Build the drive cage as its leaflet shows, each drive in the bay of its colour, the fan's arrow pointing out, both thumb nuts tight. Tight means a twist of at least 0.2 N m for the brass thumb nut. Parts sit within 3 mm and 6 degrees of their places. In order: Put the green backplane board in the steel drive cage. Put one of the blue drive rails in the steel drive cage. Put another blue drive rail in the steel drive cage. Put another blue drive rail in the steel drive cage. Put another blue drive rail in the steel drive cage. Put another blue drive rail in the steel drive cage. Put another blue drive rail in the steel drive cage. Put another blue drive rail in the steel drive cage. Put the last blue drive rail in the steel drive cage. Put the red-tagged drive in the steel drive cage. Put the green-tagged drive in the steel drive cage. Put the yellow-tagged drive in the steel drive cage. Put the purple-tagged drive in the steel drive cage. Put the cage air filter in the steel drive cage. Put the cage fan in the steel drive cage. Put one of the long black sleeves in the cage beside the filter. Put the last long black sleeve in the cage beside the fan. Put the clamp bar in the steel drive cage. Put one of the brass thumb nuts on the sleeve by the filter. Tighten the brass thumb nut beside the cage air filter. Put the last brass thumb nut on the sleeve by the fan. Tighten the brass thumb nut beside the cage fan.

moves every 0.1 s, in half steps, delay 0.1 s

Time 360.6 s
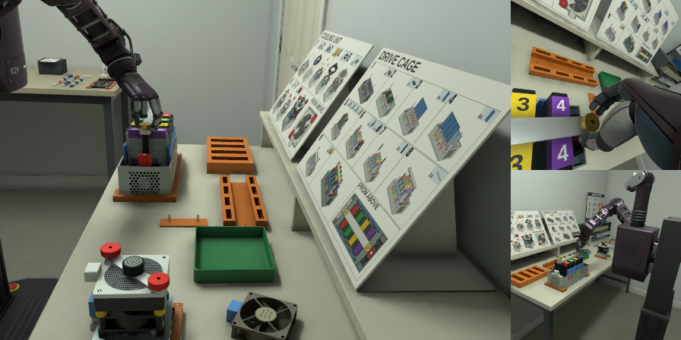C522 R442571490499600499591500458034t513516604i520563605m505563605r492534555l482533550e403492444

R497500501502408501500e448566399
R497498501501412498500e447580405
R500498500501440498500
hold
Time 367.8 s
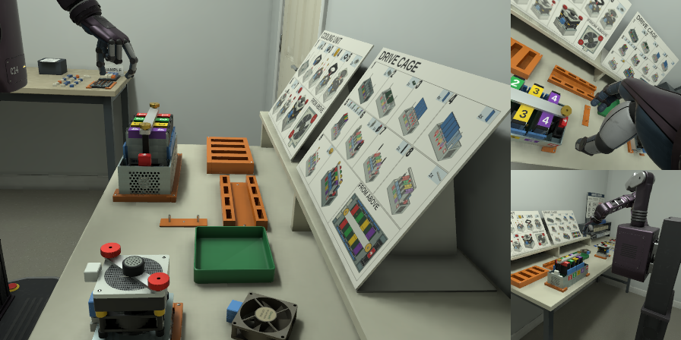C522 R427542488500600500598500480050t513508605i520571605m505571605r492534555l482533550e380479431

hold
hold
hold
hold
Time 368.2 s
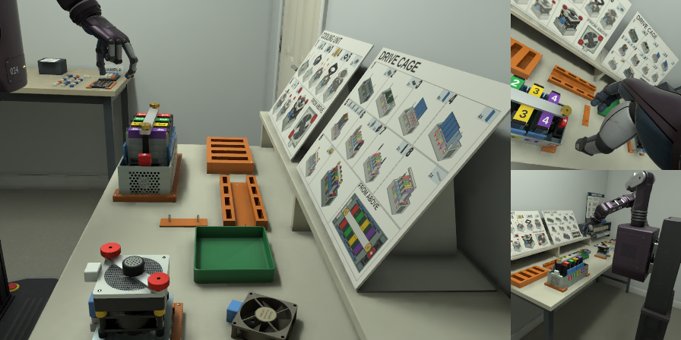C522 R427542488500600500598500480050t513508605i520571605m505571605r492534555l482533550e380479431

done
